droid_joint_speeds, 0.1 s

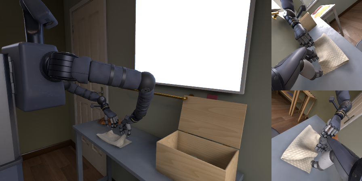R joints 79 37 -124 79 -27 30 87, 506 -131 48, 0 10 -99, 6 99 10, 41, tips 15 19 125, 21 75 126, 4 75 126, -13 76 122, -28 78 110. L joints 64 27 -95 71 117 -42 -72, 520 37 50, -1 -10 -99, 5 99 -10, 41, tips 15 -19 125, 21 -75 125, 4 -75 125, -13 -76 122, -28 -78 109. Torso joints 798. Camera -224 -815 506, 77 62 -15, 63 -77 1

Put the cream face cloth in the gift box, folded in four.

[0.10, 0.04, -0.05, 0.12, -0.02, -0.03, 0.07, 0.50, 0.000, -0.022, 0.000, 0.000, 0.017, 0.000, 0.000, 0.018, 0.000, 0.000, 0.017, 0.000, -0.001, 0.018, 0.000, 0.10, 0.17, -0.05, 0.24, -0.10, 0.15, 0.32, 0.52, 0.000, 0.011, 0.000, 0.000, -0.015, 0.000, 0.000, -0.012, 0.000, 0.000, -0.014, 0.000, 0.001, -0.014, 0.008, 0.000]
